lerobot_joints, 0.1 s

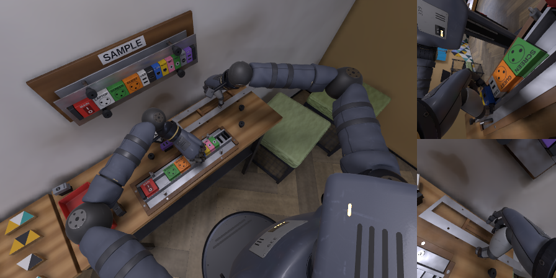R joints 92 42 -87 100 62 -72 55, 612 -154 104, 0 0 -100, 99 11 0, 44, tips 15 7 124, 16 87 125, 7 44 74, -10 40 66, -21 39 60. L joints 82 25 -86 82 128 -86 -129, 466 7 44, 5 -48 -88, 99 11 0, 27, tips 12 -17 124, 14 -73 125, 7 -45 62, -10 -43 56, -22 -42 51. Torso joints 546. Base. Camera 181 132 711, 41 -25 -88, -54 -84 -2
{"right_j1.pos": 91.8, "right_j2.pos": 42.0, "right_j3.pos": -86.8, "right_j4.pos": 99.6, "right_j5.pos": 62.3, "right_j6.pos": -71.7, "right_j7.pos": 55.4, "right_grip.pos": 46, "right_thumb_x.pos": 14.6, "right_thumb_y.pos": 6.6, "right_thumb_z.pos": 124.0, "right_index_x.pos": 15.6, "right_index_y.pos": 86.9, "right_index_z.pos": 125.3, "right_middle_x.pos": 6.6, "right_middle_y.pos": 44.0, "right_middle_z.pos": 73.9, "right_ring_x.pos": -9.6, "right_ring_y.pos": 40.0, "right_ring_z.pos": 66.0, "right_little_x.pos": -21.1, "right_little_y.pos": 38.8, "right_little_z.pos": 60.0, "left_j1.pos": 82.1, "left_j2.pos": 24.9, "left_j3.pos": -85.9, "left_j4.pos": 81.8, "left_j5.pos": 128.4, "left_j6.pos": -86.1, "left_j7.pos": -128.7, "left_grip.pos": 28, "left_thumb_x.pos": 11.5, "left_thumb_y.pos": -16.9, "left_thumb_z.pos": 123.8, "left_index_x.pos": 14.1, "left_index_y.pos": -72.6, "left_index_z.pos": 124.6, "left_middle_x.pos": 6.6, "left_middle_y.pos": -44.7, "left_middle_z.pos": 62.4, "left_ring_x.pos": -10.0, "left_ring_y.pos": -43.5, "left_ring_z.pos": 55.8, "left_little_x.pos": -21.8, "left_little_y.pos": -41.8, "left_little_z.pos": 50.9, "t1.pos": 545.7, "forward.pos": 0.0, "left.pos": 0.0, "turn_left.pos": 0.0}

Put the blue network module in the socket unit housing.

{"right_j1.pos": 91.9, "right_j2.pos": 41.9, "right_j3.pos": -86.7, "right_j4.pos": 99.6, "right_j5.pos": 62.4, "right_j6.pos": -71.8, "right_j7.pos": 55.5, "right_grip.pos": 46, "right_thumb_x.pos": 14.6, "right_thumb_y.pos": 6.7, "right_thumb_z.pos": 124.0, "right_index_x.pos": 15.7, "right_index_y.pos": 87.7, "right_index_z.pos": 125.2, "right_middle_x.pos": 6.6, "right_middle_y.pos": 44.0, "right_middle_z.pos": 74.0, "right_ring_x.pos": -9.6, "right_ring_y.pos": 40.0, "right_ring_z.pos": 65.8, "right_little_x.pos": -20.9, "right_little_y.pos": 39.1, "right_little_z.pos": 59.7, "left_j1.pos": 82.4, "left_j2.pos": 24.7, "left_j3.pos": -85.7, "left_j4.pos": 82.0, "left_j5.pos": 128.1, "left_j6.pos": -86.2, "left_j7.pos": -128.1, "left_grip.pos": 31, "left_thumb_x.pos": 11.5, "left_thumb_y.pos": -14.4, "left_thumb_z.pos": 123.8, "left_index_x.pos": 14.1, "left_index_y.pos": -75.1, "left_index_z.pos": 124.7, "left_middle_x.pos": 6.5, "left_middle_y.pos": -44.8, "left_middle_z.pos": 62.4, "left_ring_x.pos": -10.2, "left_ring_y.pos": -43.7, "left_ring_z.pos": 55.6, "left_little_x.pos": -21.1, "left_little_y.pos": -40.9, "left_little_z.pos": 51.7, "t1.pos": 545.4, "forward.pos": 0.0, "left.pos": 0.0, "turn_left.pos": 0.0}
